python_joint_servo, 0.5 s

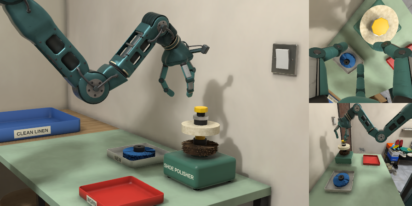R joints -18 33 106 17 -87 160, 576 200 281, 24 11 -97, -70 -67 -25, 62, tips 0 -40 152, 34 20 152, -34 20 152. Torso joints 746. Base. Camera 305 -1165 479, 13 98 -17, 99 -13 1
arm.servo_j([-0.314, 0.571, 1.853, 0.298, -1.510, 2.798])
arm.gripper.move(0.062)
arm.move_thumb(0.000, -0.040, 0.152)
arm.move_index(0.034, 0.020, 0.152)
arm.move_middle(-0.034, 0.020, 0.152)
torso.move(0.746)
base.move(0.000, 0.000, 0.000)

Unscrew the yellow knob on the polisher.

arm.servo_j([-0.229, 0.773, 1.511, 0.227, -1.594, 2.879])
